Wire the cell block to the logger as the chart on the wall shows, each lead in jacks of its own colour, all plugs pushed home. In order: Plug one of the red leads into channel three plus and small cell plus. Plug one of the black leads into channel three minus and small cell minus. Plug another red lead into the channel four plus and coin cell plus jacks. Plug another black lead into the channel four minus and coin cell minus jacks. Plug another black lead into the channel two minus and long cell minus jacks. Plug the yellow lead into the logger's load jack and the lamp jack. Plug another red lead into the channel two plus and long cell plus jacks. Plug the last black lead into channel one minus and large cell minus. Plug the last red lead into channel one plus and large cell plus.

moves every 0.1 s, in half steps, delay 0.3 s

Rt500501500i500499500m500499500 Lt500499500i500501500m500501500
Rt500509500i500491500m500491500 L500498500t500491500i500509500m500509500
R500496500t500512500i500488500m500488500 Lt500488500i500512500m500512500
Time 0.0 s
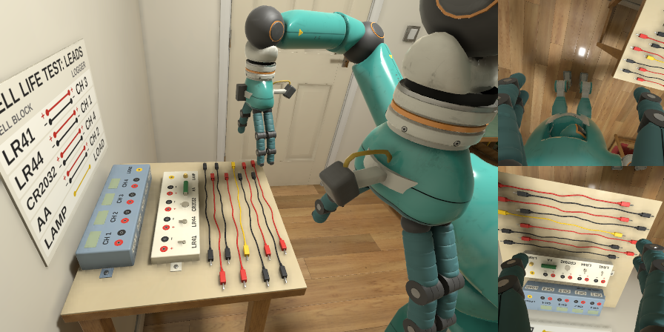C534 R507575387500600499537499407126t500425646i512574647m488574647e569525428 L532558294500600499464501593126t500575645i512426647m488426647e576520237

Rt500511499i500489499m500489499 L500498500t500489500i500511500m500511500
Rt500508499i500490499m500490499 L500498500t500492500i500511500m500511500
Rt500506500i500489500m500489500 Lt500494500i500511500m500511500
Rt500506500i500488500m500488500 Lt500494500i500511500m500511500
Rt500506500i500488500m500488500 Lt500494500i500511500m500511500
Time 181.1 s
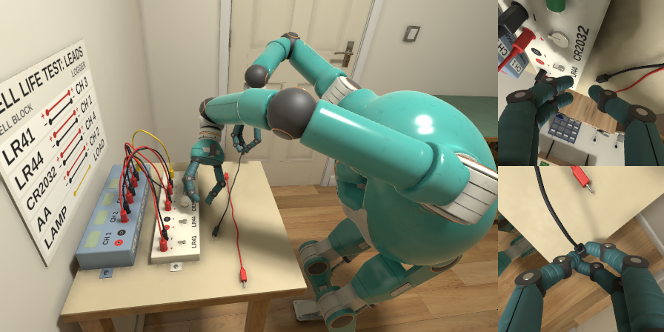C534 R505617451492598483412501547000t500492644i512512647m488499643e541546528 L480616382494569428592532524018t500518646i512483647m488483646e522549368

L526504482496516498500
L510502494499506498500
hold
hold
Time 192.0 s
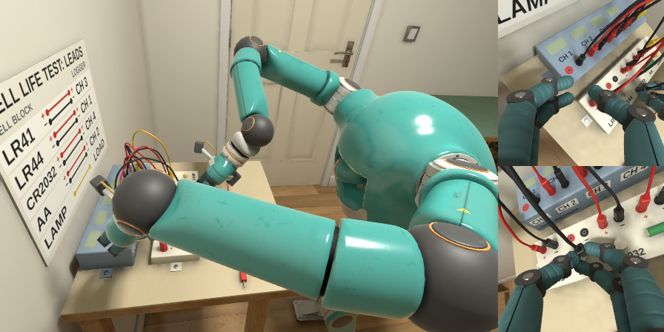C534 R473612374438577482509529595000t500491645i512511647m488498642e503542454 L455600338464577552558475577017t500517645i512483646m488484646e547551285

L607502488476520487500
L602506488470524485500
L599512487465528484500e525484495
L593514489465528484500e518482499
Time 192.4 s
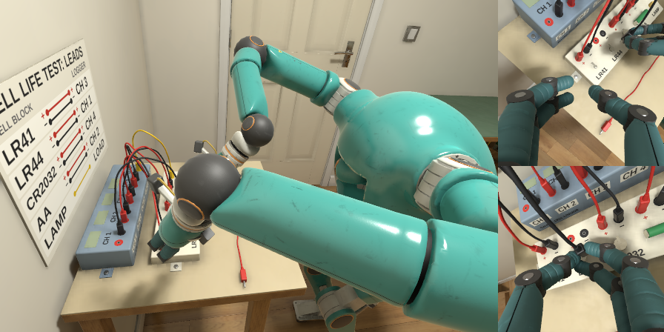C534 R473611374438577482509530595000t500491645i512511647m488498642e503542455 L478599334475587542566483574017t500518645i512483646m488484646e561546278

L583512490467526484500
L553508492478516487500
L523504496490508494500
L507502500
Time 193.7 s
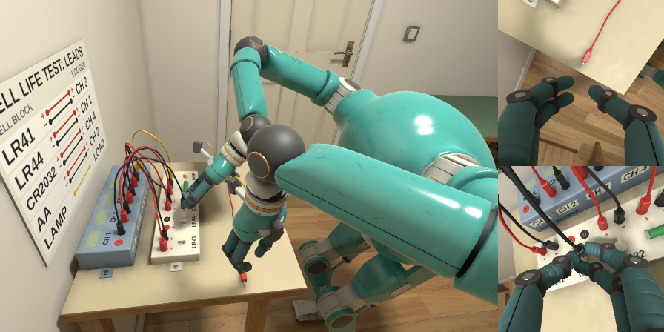C534 R471612374438577482509530595000t500491645i512511647m488498642e503543455 L508602329497599514582494557017t500518645i512483646m488484646e569542275

R482516497
R492516498
R497516499498500501500
R500518500
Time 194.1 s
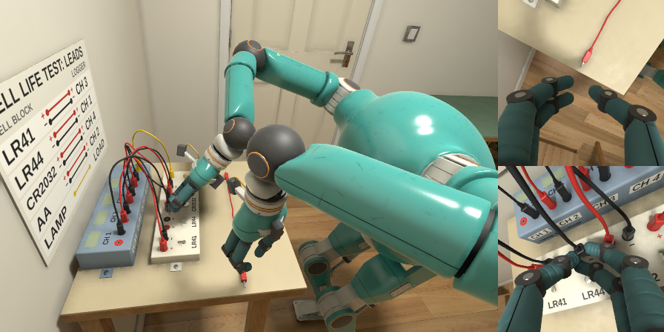C534 R463614373439577482510530595000t500491645i512511647m488498642e502545454 L508602329497599514582494557017t500518645i512483646m488484646e569542275

R501516502
R500512500
R500510500t500514493i500480491m500496498
Rt500518490i500478489m500494496
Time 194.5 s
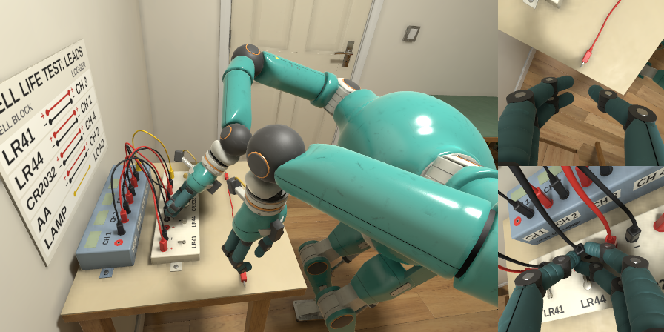C534 R462618372438577481510531595000t500491645i512511647m488498642e502548453 L508602329497599514582494557017t500518645i512483646m488484646e569542275

Rt500520489i500476488m500492495
Rt500523487i500473486m500490494
Rt500525485i500471484m500488493
R500504500t500526483i500470483m500488492
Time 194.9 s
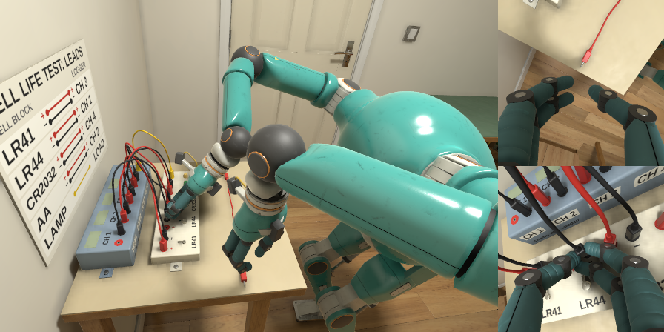C534 R462619372438576481510531595000t500492645i512511647m488497642e501549453 L508602329497599514582494557017t500518645i512483646m488484646e569542275

R500510500m500488493
R500516500t500526484
R500524500
R502530499
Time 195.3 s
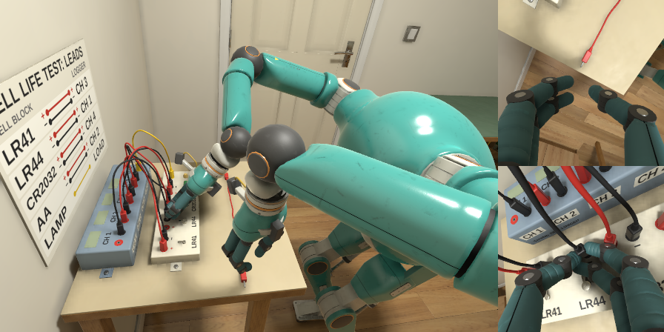C534 R462619372438576481510531595000t500492644i512511647m488496641e501549453 L508602329497599514582494557017t500518645i512483646m488484646e569542275

R501530502
R500526500
Rt500528482i500472486
hold
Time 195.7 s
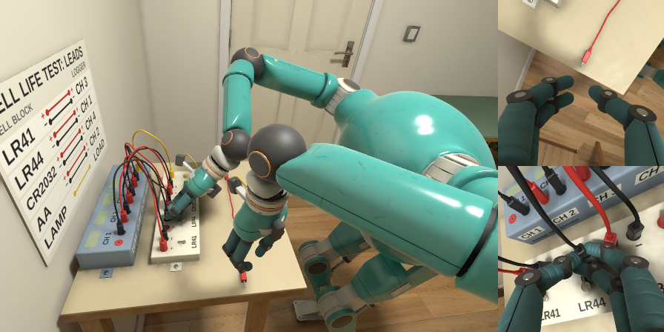C534 R462621372438576481509531595000t500493644i512512646m488495641e501550453 L509602329497599514582495557017t500518645i512483646m488484646e569542275

hold
R503518501t500515492i500485494m500494496 L495500519
R503510501t500499500i500499500m500499500 L491500536
R501504502t500498500i500501500m500501500 L492502530
R500500500t500498500i500502500m500503500 L497502514
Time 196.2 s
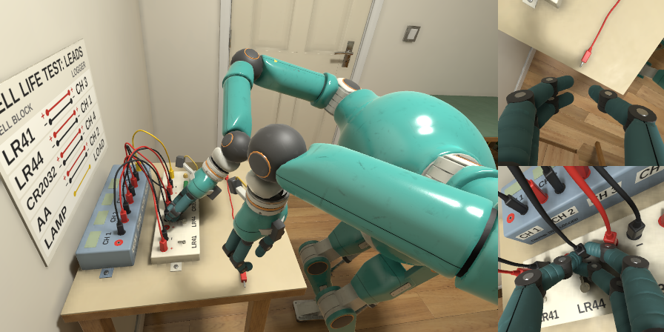C534 R462621372437575481509531595000t500493644i512512646m488495641e501550453 L509602329497599514582495557017t500518645i512483646m488484646e569542275

R502498499t500498500i500503500m500504500
R502496499t500497500i500504499m500511502
R505486501t500495501i500504499m500514504 L500500500
R512474504t500496501m500513504
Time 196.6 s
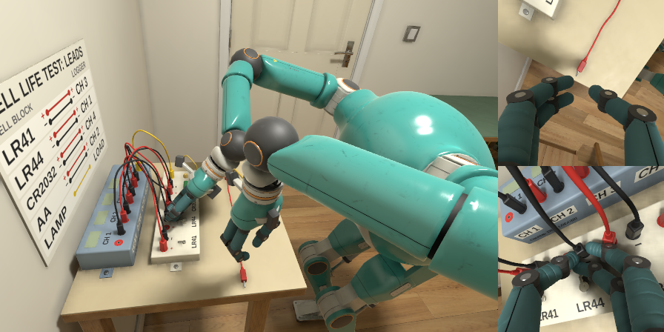C534 R462621372438577482510531595000t500490644i512514647m488496641e501550453 L507602335497599513582494557017t500518645i512483646m488484646e565541277

R523460507t500497501i500499500m500509503e510466508
R529448510502500499500t500497500i500499500m500507502
R536448521509494495500t500497500m500505501
R537456531517486490500
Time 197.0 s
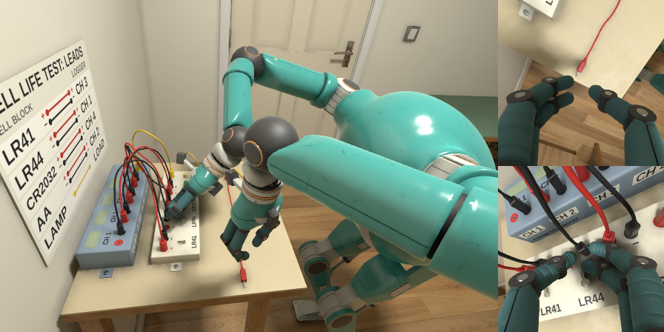C534 R463618373439577481510531595011t500486645i512518646m488509644e501548454 L507602335497599514582494557017t500518645i512483646m488484646e565541277

R532472542527478484500
R526488547533474478500
R524494548533472478500
R525494550536472478500
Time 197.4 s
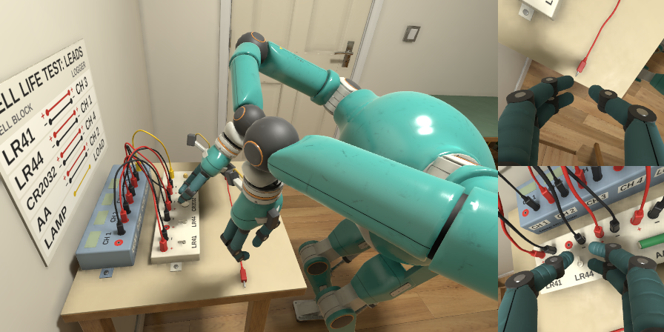C534 R471607377442580483506524597017t500482645i512517646m488516646e504539458 L507602335497599514582494557017t500518645i512483646m488484646e565541277

R524496551536472478500
R523496549535472477500
R521496548535472477500
R521500543536472478500
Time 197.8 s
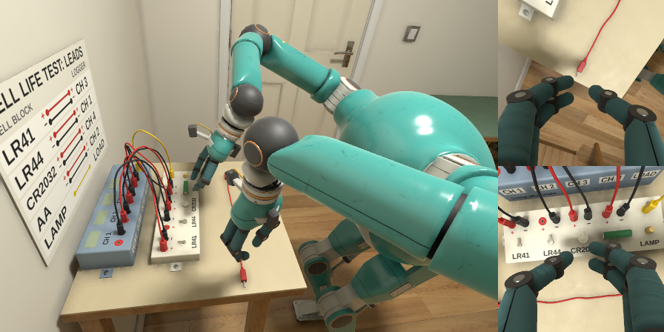C534 R477605388458591495486499599018t500482645i512517646m488517646e506535464 L507602335497599514582494557017t500518645i512483646m488484646e565541277

R520504537536470478500
R517508532536470478500
R514512531534472480500
R516512530534472480500e498504473
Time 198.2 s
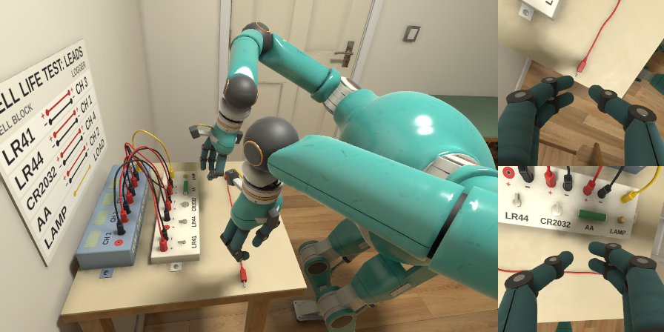C534 R482605399473596512463478590018t500482645i512517646m488517646e506535465 L507602335497599514582494557017t500518645i512483646m488484646e565541277

R516512530536472478500e499504470
R515512529536472478500e498506466
R515512529534472480500e496512470
R516512530534472480500e497512472
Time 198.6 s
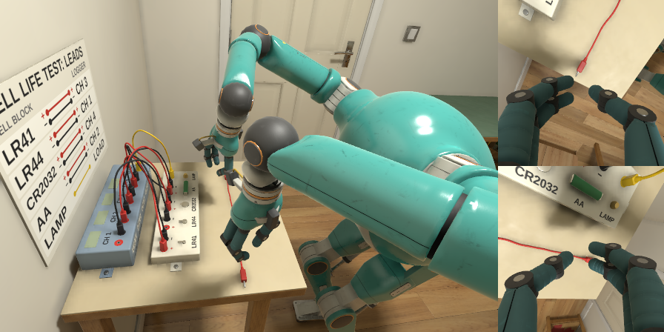C534 R486607407483593532440464572018t500482645i512517646m488517646e506536460 L507602335497599514582494557017t500518645i512483646m488484646e565541277

R517514529536472478500e505498465
R517514529536470478500e513484455
R516512527534472480500e516482456
R515516526532474479500 L500500500
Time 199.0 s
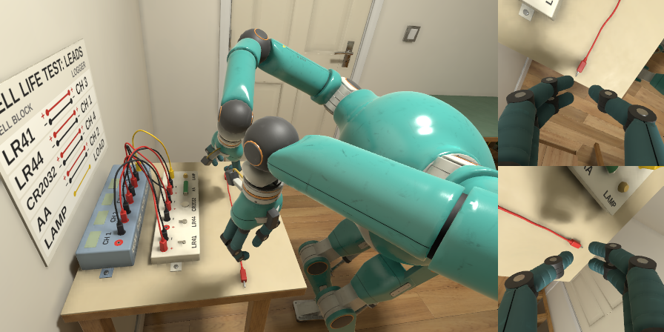C534 R490610414488584553421460546018t500482645i512517646m488517646e505538453 L507602335497599514582494557017t500518645i512483646m488484646e565542277

R511528519522482487500
R506538510512490493500
R503526505505496497500
R501510502
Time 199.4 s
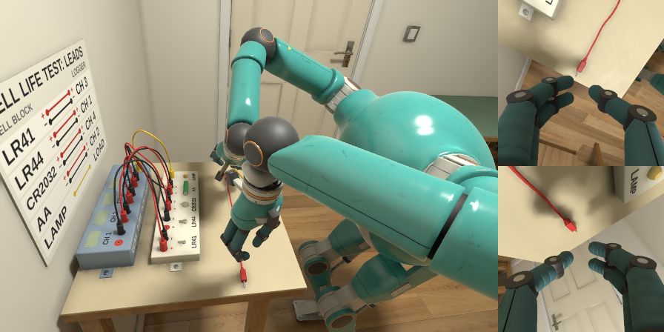C534 R494612421487569571408465517018t500482645i512517646m488517646e507536444 L507602335497599514582494557017t500518645i512483646m488484646e565541277

hold
hold
R496516509
R494532517
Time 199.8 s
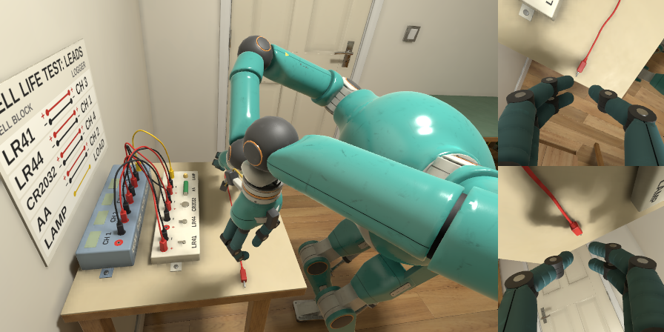C534 R494618422486566574406468511018t500482645i512517646m488517646e506540442 L507602335497599514582494557017t500518645i512483646m488484646e565541277

R493540520
R494540517
R496532509
R498522501
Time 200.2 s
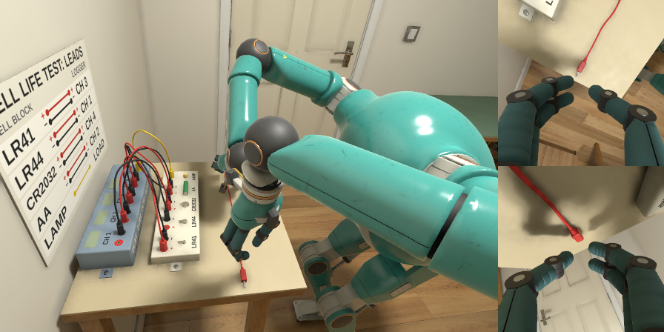C534 R494621424486566574406468511018t500482645i512517646m488517646e505542443 L507602335497599514582494557017t500518645i512483646m488484646e565541277

hold
R500508500t500499501
Rt500498501
Rt500497502
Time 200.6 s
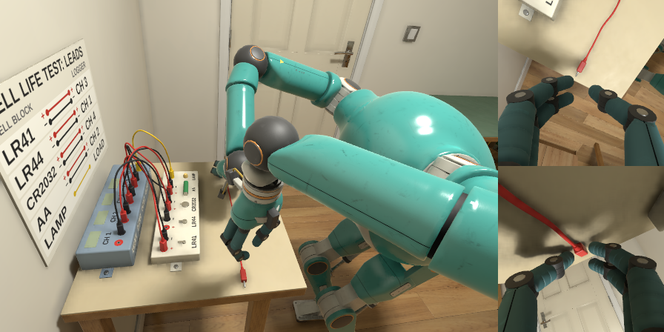C534 R493628427486565574406468511016t500484644i512517646m488517646e504546444 L507602335497599514582494557017t500518645i512483646m488484646e565541277

Rt500500502i500497500m500497500
Rt500502501i500496500m500496500
Rt500503501i500496500m500496500
Rt500503501i500496500m500496500
Rt500503501i500496500m500496500
Rt500497501i500501500m500496500
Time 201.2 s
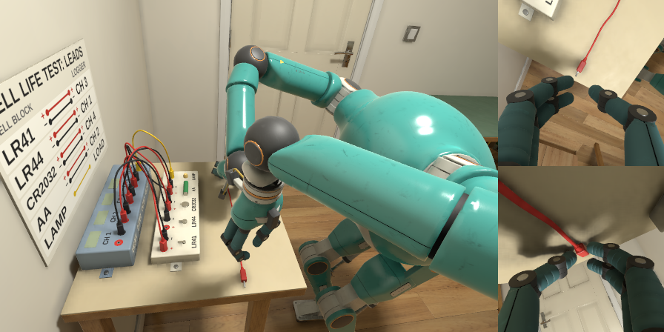C534 R493628426486566574406468511010t500487644i512515646m488514646e504546444 L507602335497599514582494557017t500518645i512483646m488484646e565541277

Rm500496501
Rm500496500
R498504501m500495500
Rt500510496i500490497m500492496
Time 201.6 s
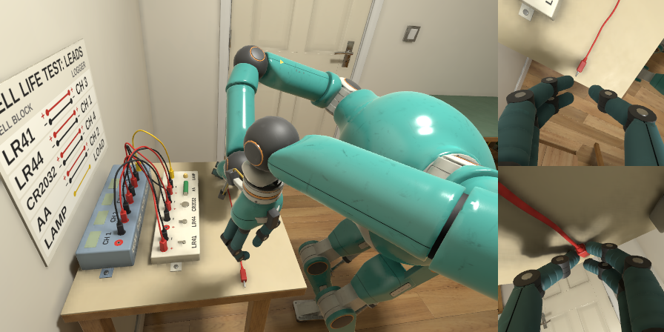C534 R493628426486566574406468511005t500490645i512514647m488510646e504546444 L507602335497599514582494557017t500518645i512483646m488484646e565541277

Rt500521489i500481492m500484491
Rt500529482i500474487m500479487
Rt500525484i500474487m500483490
Ri500473487
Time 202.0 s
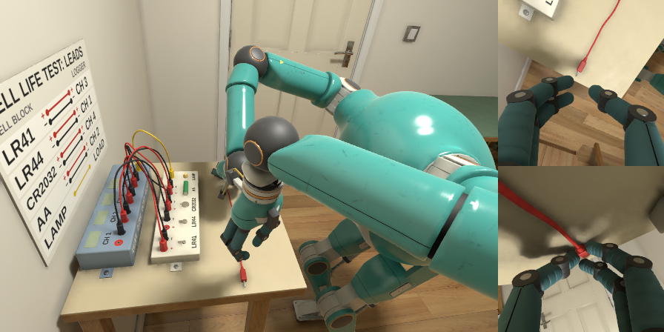C534 R493628426486566574406467511000t500492644i512514646m488503645e503546444 L507602335497599514582494557017t500518645i512483646m488484646e565541277

Rt500523485i500472486
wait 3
R500502500
R499490498
R499478498497500499500e507478503 L498502501499500498500
R501468497490502499500t500521487i500474487m500488492 L499506505486500497500
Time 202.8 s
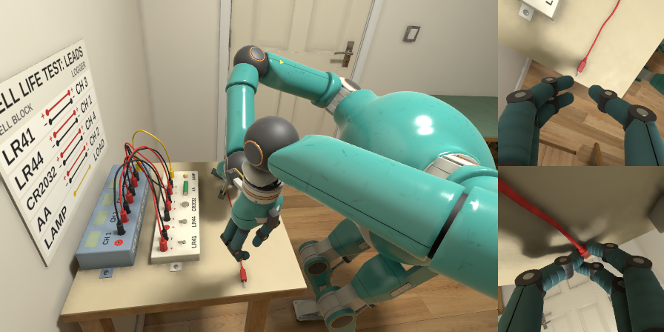C534 R493628427486566574406467511000t500495642i512514646m488498642e503546444 L507602335497599514582494557017t500518645i512483646m488484646e565541277

R501468495478504499500t500516492i500478490m500492495 L500512512474500495500
R502478496465508500500t500510496i500482493m500496498 L498518520464502494500e440478548
R501484497456510501500t500507497i500485494m500498499 L497524523455502494500e426472567
R500486496451508499500 L497526523449500493500e418476581
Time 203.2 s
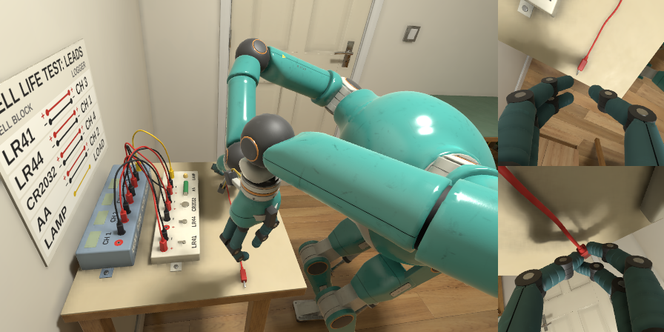C534 R493623426487570570406468514000t500495642i512514646m488498642e504542445 L507603336499600507582497557017t500518645i512483646m488484646e563541279

R501486495451508499500t500509496 L497528523451500492500e420484588
R502488496451510499500 L497530523451502492500e424492594
R502490496451510499500t500511495i500484493m500495498 L497530523451502492500
R502490496451508499500 L498528524451500492500
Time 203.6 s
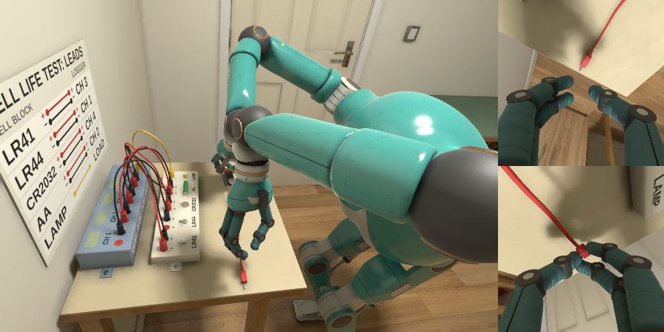C534 R493620424490589544407476529000t500493644i512514646m488500643e505537463 L507608339504596472583512555017t500518645i512483646m488484646e547536292

R501490495451508499500t500510496i500485494m500496498 L500528523452500494500
R501492495453508500500 L500526519459502494500e459510599
R502494496458508500500t500511495i500483493m500495497 L498522513469502495500e476500584
R503496498474506499500t500510495i500484494m500496498 L500510507485500498500e490498546
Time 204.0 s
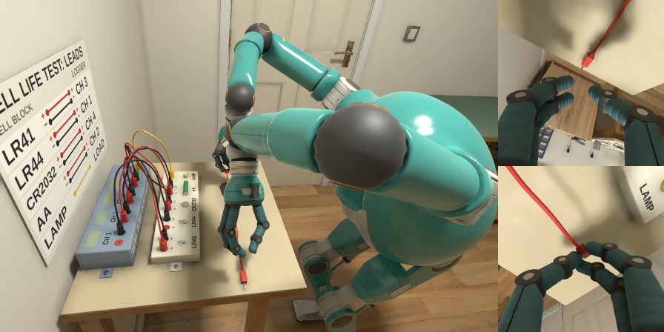C534 R494618422492599513410488541000t500493644i512514646m488500643e509537485 L506614343509581443584525548017t500518645i512483646m488484646e531536315

R501498497488502500500 L501502502
hold
hold
hold
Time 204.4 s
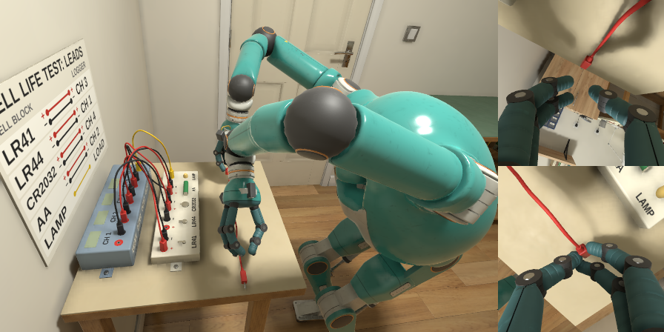C534 R494616421492598483412501548000t500493644i512514647m488500643e515541500 L506617346511565425585533541017t500518645i512483646m488484646e525538332

L501516490
L502532480
L502540476
L501542478500502500500
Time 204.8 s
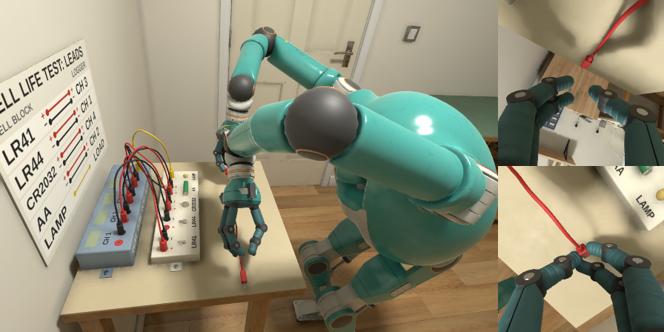C534 R494616421492598482412501548000t500493644i512514647m488500644e516541501 L506618345511566425585532541017t500518645i512483646m488484646e525538332

L502536487
L502526496
L500514500
L498510501
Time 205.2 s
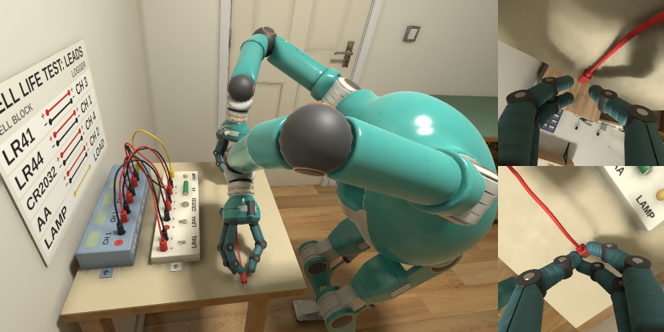C534 R494616420492598482412501548000t500493644i512514647m488500644e516541501 L507626341511566425586532540017t500518645i512483646m488484646e523542329

Lt500502501
L497508499
Lt500504501
Lt500504502
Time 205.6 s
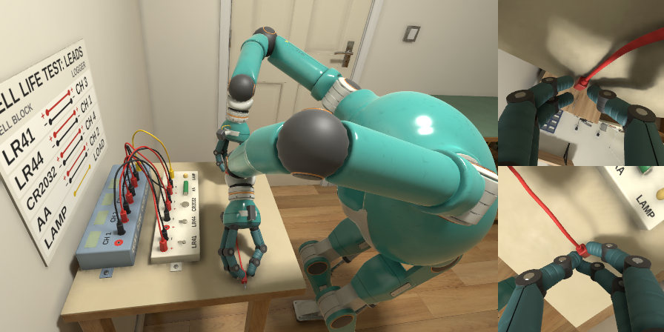C534 R494616421492598482412501548000t500493644i512514647m488500644e516541501 L507628341511565425586532540015t500516644i512483646m488484646e523544329

Lt500499501i500504500m500503500
Lt500498501i500505500m500504500
Lt500497501
R500500500 Lt500498501i500505500m500504500
Lt500503501i500505500m500504500
Li500500499m500504501
Lm500504501
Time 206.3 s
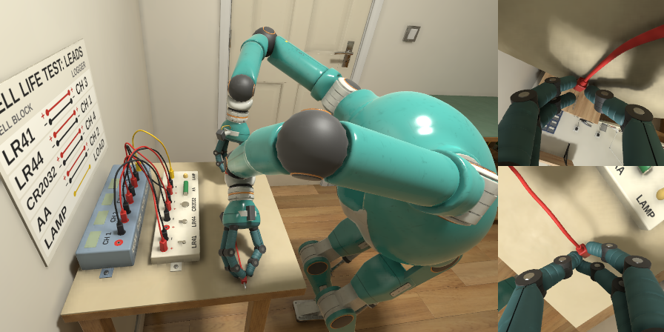C534 R494616421492598482412501548000t500493644i512514647m488500644e515541501 L507629341511565425586532540008t500512644i512487647m488487646e523544329

Rt500510496i500483493 Li500499500m500505500
Lt500498500i500504499m500504498
Lt500486494i500514495m500512494
Lt500475486i500523489m500519489
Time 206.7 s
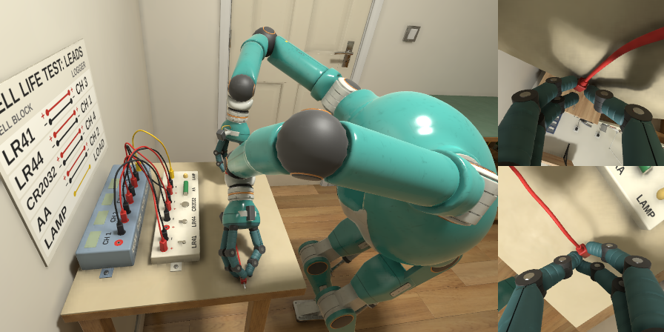C534 R494616421492598482412501548000t500493644i512514647m488500644e516541501 L507629341510565425586533540006t500512644i512488647m488490647e523544329

Lt500474484i500526487m500519489
Li500528486m500516491
Lt500478486
hold
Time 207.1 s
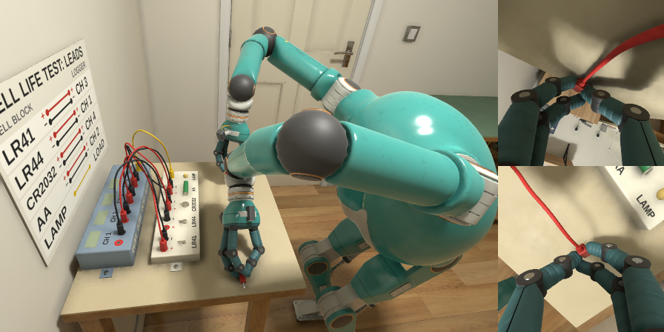C534 R494616421492598482412501548000t500493644i512513647m488500644e516541501 L507629340510565425586533540000t500508643i512487646m488499644e523544329

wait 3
L500502500
L500492500
R499500498498502501500 L498478501502500499500t500478487i500529485
R497494488495510503500 L494466501509496504500t500483491i500525488m500510494
R496488474491518505500 L486460499518492510500t500488495i500521491m500506497
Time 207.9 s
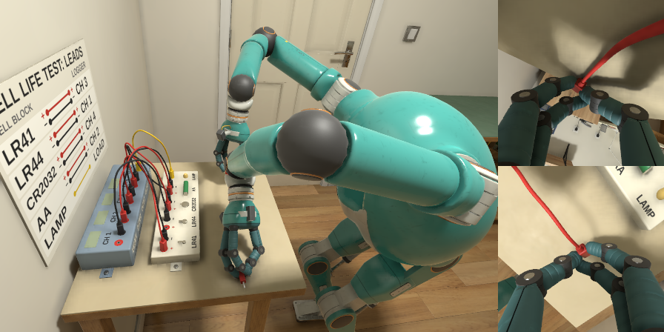C534 R494616421492598482412501548000t500493644i512513647m488500644e516541501 L507629341510566425585533540000t500506642i512487646m488503642e523544329

R496484458490528506500e494484478 L475460494527486519500t500494497i500516493m500501499e532462448
R494482450486534508500e491480470 L470464492537482522500t500493497e540466434
R493480449485536509500e491482470 L467466492539482523500i500515494
R493480449485536509500e490482464 L467468492539482523500
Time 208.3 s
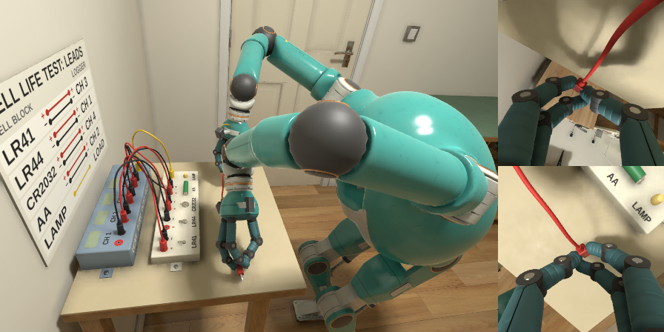C534 R493615417488597479417502556000t500493644i512513647m488500644e515541500 L504621341509573432582533547000t500508643i512488647m488502643e526540324

R493480449485536509500 L467468492540482525500
R493480446485536509500 L467468492539482526500
R493480446486538511500 L467468492539482526500
R491480445486538511500 L467470492539484526500
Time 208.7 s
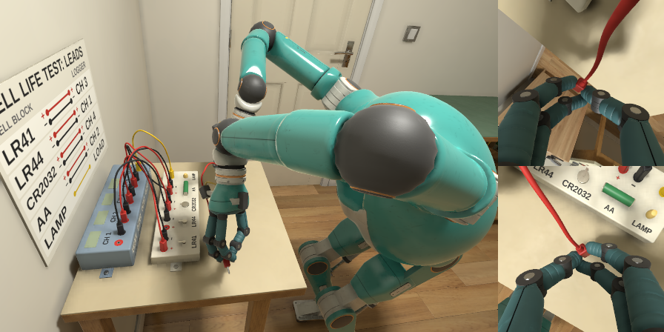C534 R492610405475593474435504576000t500493644i512513647m488500644e513536493 L497614340503591458568529567000t500508643i512488647m488501643e535534309

R491488442485538509500 L467472492540482525500
R491496438485536509500e486492427 L463474492539482523500
R488502437485536509500e489494418 L453482491538484524500
R489504434485536509500e490502413 L440488489539482526500
